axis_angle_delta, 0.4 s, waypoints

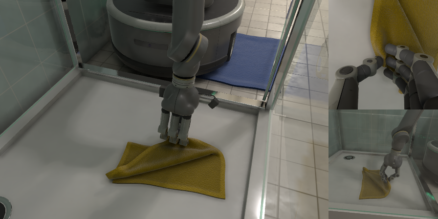R 596 208 72, 16 -1 -99, 99 -3 16, 4, tips 0 -12 173, 30 12 177, 0 16 177, -30 12 176. Camera 1102 353 668, -68 -25 -68, -34 94 -1

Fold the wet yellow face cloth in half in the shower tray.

position: 3.0 3.1 2.5; rotation: -0.04 0.07 1.00 17.1; gripper: 0.0; thumb: 0.0 0.4 -0.1; index: 0.0 -0.2 0.0; middle: 0.0 -0.5 -0.1; ring: 0.0 -0.1 0.0
